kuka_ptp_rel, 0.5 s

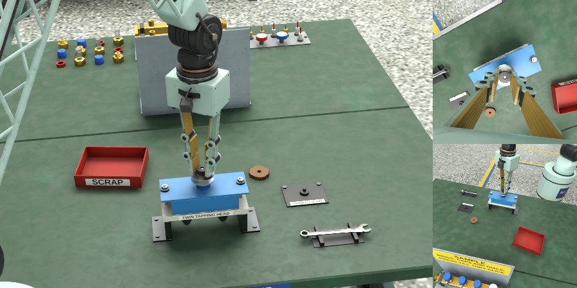R joints 84 29 121 0 31 167, 98 -626 191, 0 0 -100, 94 33 0, 28. Torso joints 156. Base. Camera -879 233 1137, 60 -56 -57, -69 -72 -3

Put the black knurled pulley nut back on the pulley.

PTP_REL {A1 0.07, A2 -0.01, A3 -0.12, A4 0.26, A5 0.19, A6 0.83}
GRIP(39.5)
